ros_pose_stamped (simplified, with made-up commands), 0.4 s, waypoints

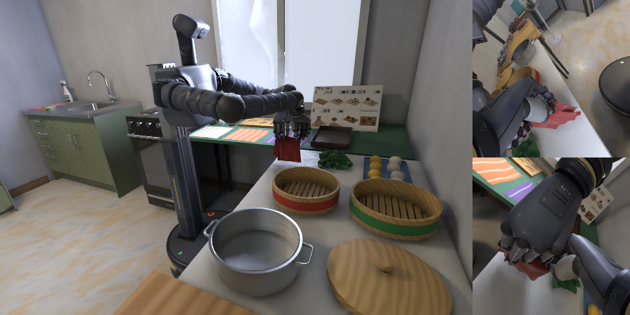R 539 54 141, 0 0 -100, 12 99 -1, 0, tips 15 43 122, 20 58 125, 4 57 125, -12 53 122, -28 55 109. L 452 66 141, 0 0 -100, 12 99 0, 0, tips 14 -45 122, 20 -58 125, 3 -56 125, -13 -53 122, -28 -54 109. Base. Camera 708 -1027 521, -38 84 -39, 92 38 -8
right_pose: {position: {x: 0.5395, y: 0.0542, z: 0.1408}, orientation: {x: -0.058, y: -0.998, z: 0.002, w: 0.000}}
right_gripper: {position: 0.0000}
right_thumb: {thumb_x: 0.0154, thumb_y: 0.0434, thumb_z: 0.1222}
right_index: {index_x: 0.0202, index_y: 0.0584, index_z: 0.1249}
right_middle: {middle_x: 0.0040, middle_y: 0.0572, middle_z: 0.1247}
right_ring: {ring_x: -0.0121, ring_y: 0.0532, ring_z: 0.1218}
right_little: {little_x: -0.0278, little_y: 0.0549, little_z: 0.1091}
left_pose: {position: {x: 0.4516, y: 0.0662, z: 0.1406}, orientation: {x: -0.058, y: -0.998, z: -0.001, w: 0.001}}
left_gripper: {position: 0.0000}
left_thumb: {thumb_x: 0.0138, thumb_y: -0.0450, thumb_z: 0.1217}
left_index: {index_x: 0.0200, index_y: -0.0581, index_z: 0.1254}
left_middle: {middle_x: 0.0033, middle_y: -0.0563, middle_z: 0.1247}
left_ring: {ring_x: -0.0129, ring_y: -0.0527, ring_z: 0.1219}
left_little: {little_x: -0.0279, little_y: -0.0544, little_z: 0.1091}
base: {forward: 0.0000, left: 0.0000, turn_left: 0.000}

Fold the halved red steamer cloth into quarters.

right_pose: {position: {x: 0.5361, y: 0.0652, z: 0.1240}, orientation: {x: -0.056, y: -0.998, z: 0.003, w: 0.000}}
right_thumb: {thumb_x: 0.0189, thumb_y: 0.0672, thumb_z: 0.1101}
right_index: {index_x: 0.0198, index_y: 0.0427, index_z: 0.1187}
right_middle: {middle_x: 0.0044, middle_y: 0.0503, middle_z: 0.1218}
right_ring: {ring_x: -0.0121, ring_y: 0.0536, ring_z: 0.1219}
right_little: {little_x: -0.0277, little_y: 0.0558, little_z: 0.1091}
left_pose: {position: {x: 0.4508, y: 0.0748, z: 0.1249}, orientation: {x: -0.053, y: -0.999, z: -0.001, w: 0.001}}
left_thumb: {thumb_x: 0.0188, thumb_y: -0.0681, thumb_z: 0.1098}
left_index: {index_x: 0.0196, index_y: -0.0409, index_z: 0.1184}
left_middle: {middle_x: 0.0043, middle_y: -0.0497, middle_z: 0.1215}
left_ring: {ring_x: -0.0128, ring_y: -0.0525, ring_z: 0.1217}
left_little: {little_x: -0.0278, little_y: -0.0553, little_z: 0.1091}
base: {forward: 0.0000, left: 0.0000, turn_left: -0.001}
